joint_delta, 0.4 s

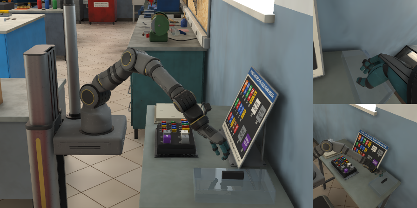R joints 27 44 -28 72 50 33 -13, 534 -396 80, 29 19 -94, 56 -83 0, 20, tips 12 23 104, 20 56 105, 5 56 105. Torso joints 522. Base. Camera 314 -1685 681, 0 95 -31, 100 0 1

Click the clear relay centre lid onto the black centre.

R473703314232434559953501t500500500i500499500m500500500 B500500500
